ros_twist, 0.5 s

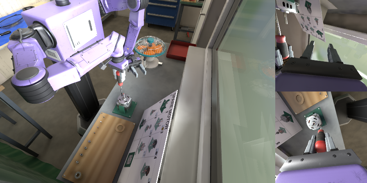R 385 -67 225, 0 0 -100, -99 10 0, 30. L 445 68 174, 80 -60 -6, 60 80 -1, 46. Base. Camera 721 -513 755, -29 58 -76, 89 46 1

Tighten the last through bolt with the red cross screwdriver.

right_twist: {linear: {x: 0.002, y: 0.000, z: 0.000}, angular: {x: -0.01, y: 0.00, z: -0.46}}
right_gripper: {position: 0.000}
left_twist: {linear: {x: 0.000, y: 0.000, z: 0.000}, angular: {x: 0.00, y: 0.00, z: 0.00}}
left_gripper: {position: 0.046}
cmd_vel: {linear: {x: 0.000, y: 0.000}, angular: {z: 0.000}}
